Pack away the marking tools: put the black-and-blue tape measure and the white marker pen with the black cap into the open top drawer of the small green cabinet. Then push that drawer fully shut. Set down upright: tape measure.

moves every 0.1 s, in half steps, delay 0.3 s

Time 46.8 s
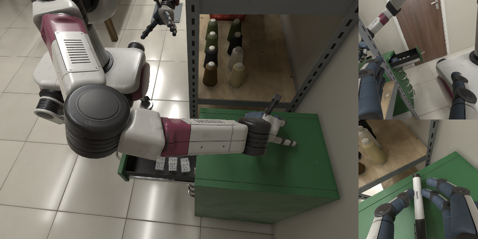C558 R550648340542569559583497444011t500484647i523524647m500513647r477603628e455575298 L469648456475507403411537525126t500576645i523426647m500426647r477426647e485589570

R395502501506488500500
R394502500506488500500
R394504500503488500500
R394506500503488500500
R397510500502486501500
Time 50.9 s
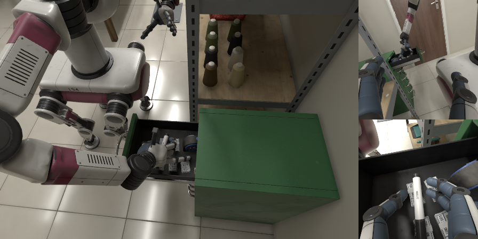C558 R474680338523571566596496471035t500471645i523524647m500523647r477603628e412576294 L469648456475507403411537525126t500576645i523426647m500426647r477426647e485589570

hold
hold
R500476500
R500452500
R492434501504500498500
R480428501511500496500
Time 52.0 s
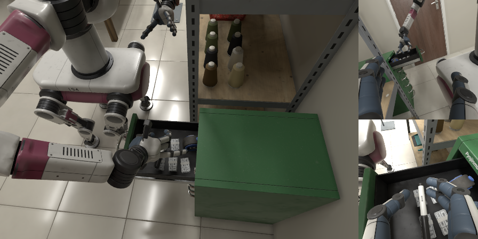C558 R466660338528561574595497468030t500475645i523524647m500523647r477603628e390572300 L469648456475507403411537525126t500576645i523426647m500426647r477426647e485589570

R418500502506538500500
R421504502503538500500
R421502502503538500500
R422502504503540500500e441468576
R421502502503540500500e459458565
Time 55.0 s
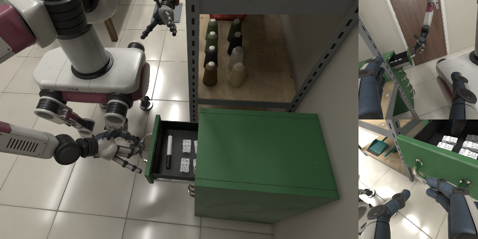C558 R451677338566565536548501412030t500475645i523525647m500523647r477603628e372571311 L469648456476507403411537525126t500576645i523426647m500426647r477426647e485589570

R586498490m500502501
R579498489500500497500m500501501
R563498492m500499501
R551498494500500497500m500498501
R541498496m500497500
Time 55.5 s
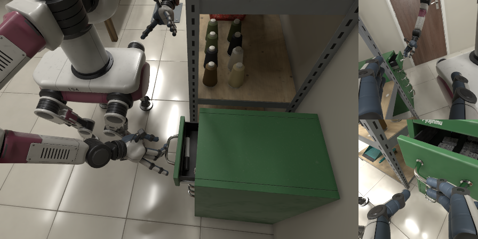C558 R474677336567564538549501413031t500475645i523525647m500524647r477603628e387577302 L469648456476507403411537525126t500576645i523426647m500426647r477426647e485589570

R537500495
R531500495
R527500497m500504500
R515500498
Rm500502500
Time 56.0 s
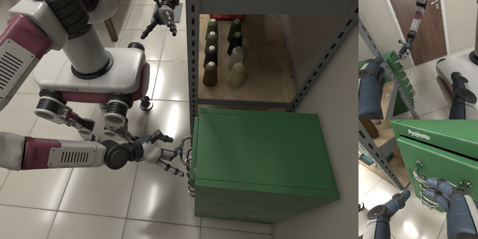C558 R485677335568563538549500413027t500475645i523525647m500520647r477603628e395580299 L469648456475507403411537525126t500576645i523426647m500426647r477426647e485589570

hold
Rm500501500
hold
hold
R483494501t500487500i500511500m500513500r500474516
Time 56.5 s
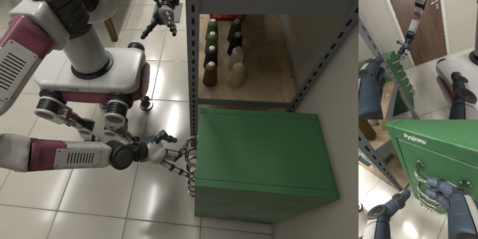C558 R487677334568563538549500413030t500475645i523525647m500523647r477603628e396580298 L469648456475507403411537525126t500576645i523426647m500426647r477426647e485589570

R465486504t500485500i500514500m500515500r500442520
R445476508i500512500r500445515
R435470510501500498500r500460505
R431468511r500481499
R435470510
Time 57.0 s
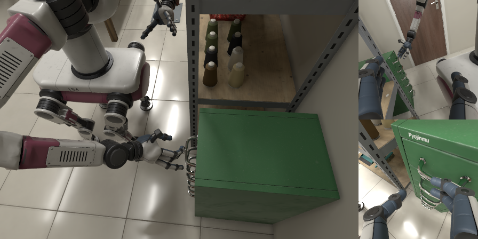C558 R478673335568563538548500413056t500463645i523537647m500536647r477551647e390577300 L469648456475507403411537525126t500576645i523426647m500426647r477426647e485589570

R448478508
R463486505
R482492503
hold
hold
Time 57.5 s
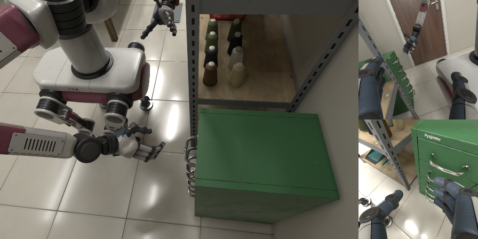C558 R464667337568563538548500412059t500461645i523538647m500538646r477538647e378567307 L469648456475507403411537525126t500576645i523426647m500426647r477426647e485589570

hold
hold
hold
hold
hold
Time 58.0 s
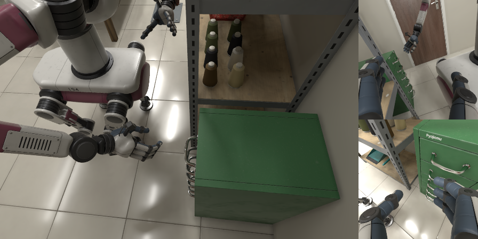C558 R464667337568563538548500413059t500461645i523538647m500538646r477538647e377567307 L469648456475507403411537525126t500576645i523426647m500426647r477426647e485589570

hold
hold
hold
hold
hold
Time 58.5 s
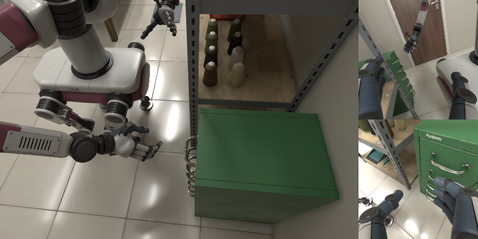C558 R464667337568563538548500413059t500461645i523538647m500538646r477538647e377567307 L469648456475507403411537525126t500576645i523426647m500426647r477426647e485589570

done
